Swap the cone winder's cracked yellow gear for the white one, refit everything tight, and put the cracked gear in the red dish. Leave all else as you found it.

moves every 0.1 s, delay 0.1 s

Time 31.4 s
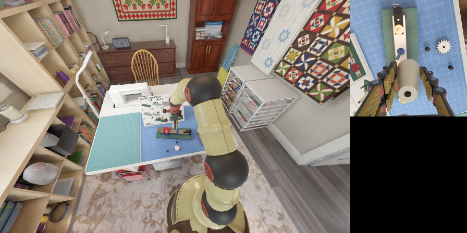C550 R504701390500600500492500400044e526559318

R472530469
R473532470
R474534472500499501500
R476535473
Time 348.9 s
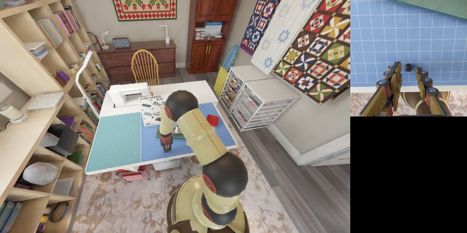C550 R489734354500600500598500519028e511571315

R501513500
R500514500
R500513500
R501510499
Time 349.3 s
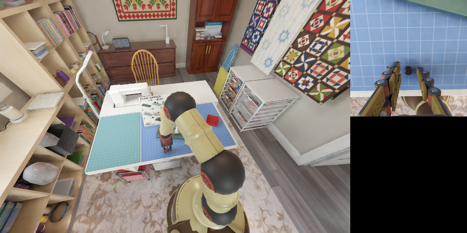C550 R489739354500600500598500519032e509575317

hold
hold
hold
hold
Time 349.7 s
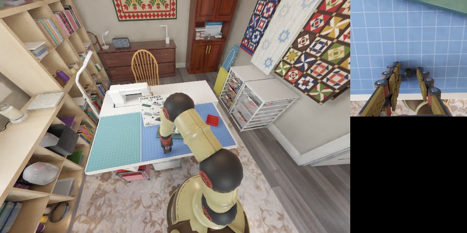C550 R489741354500600500598500519032e509576318

R501501500500500500475
hold
hold
hold
hold
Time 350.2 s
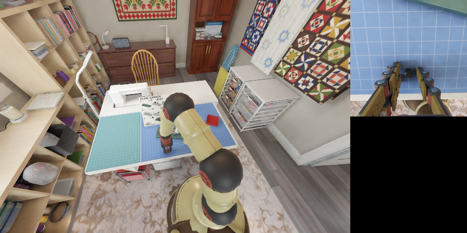C550 R489741354500600500598499519030e509576319

hold
hold
hold
hold
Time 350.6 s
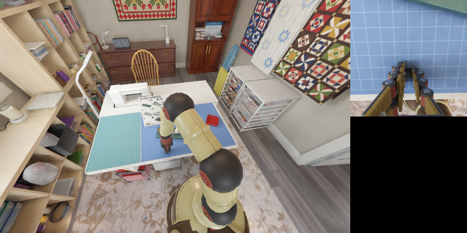C550 R489741354500600500598499519014e509576319

hold
R501500499
R501496499
R501491501
